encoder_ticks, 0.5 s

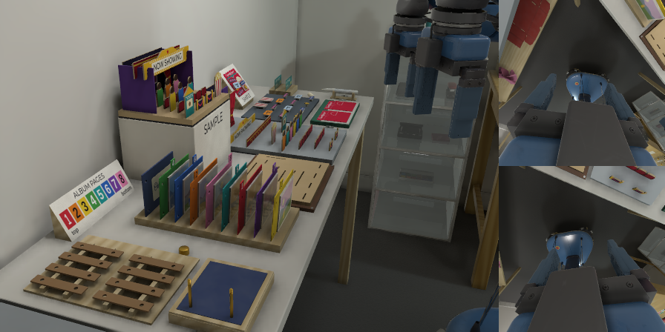R joints 0 6 109 0 -115 0, 455 -217 213, 0 0 -100, 0 -100 0, 94. L joints -6 29 86 0 -115 6, 589 164 274, 0 0 -100, 0 -100 0, 94. Torso joints 830. Base. Camera 992 788 509, -17 -89 -42, -98 18 0
2049,2112,3290,2048,743,2047,94,1983,2380,3025,2048,739,2113,94,830,0,0,2048

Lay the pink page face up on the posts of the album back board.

2049,2113,3287,2048,744,2047,94,1984,2381,3022,2048,740,2112,94,830,36,38,2002
